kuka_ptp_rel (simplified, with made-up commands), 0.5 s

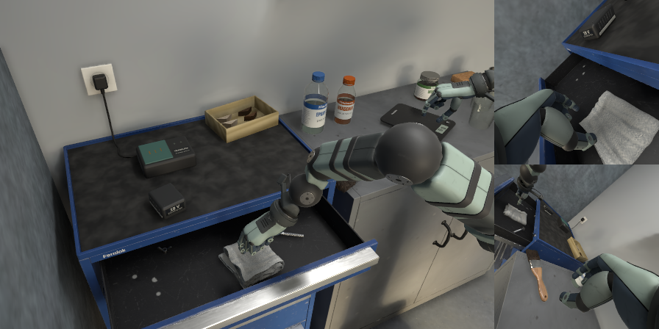R joints 108 45 110 129 67 8 -44, 437 -37 268, 22 22 -95, 67 67 32, 18, tips 13 18 104, 13 61 106, 5 37 63, -8 34 55. L joints 156 45 -7 109 53 9 33, 421 538 98, 15 -3 -99, -12 -99 1, 32, tips 12 -9 104, 12 -69 105, 5 -37 62, -8 -34 56. Torso joints 701. Camera -87 864 806, 68 -41 -61, -51 -86 0

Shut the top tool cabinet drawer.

R: PTP_REL {A1 -0.12, A2 -0.23, A3 -0.14, A4 -0.36, A5 -0.06, A6 0.10, A7 -0.25}
L: PTP_REL {A1 12.88, A2 -17.55, A3 -41.80, A4 17.92, A5 -48.26, A6 10.58, A7 -14.52}
L: GRIP(18.4)
L: SET_thumb({thumb_x 0.1, thumb_y -7.4, thumb_z 0.0})
L: SET_index({index_x 0.0, index_y 8.5, index_z 0.0})
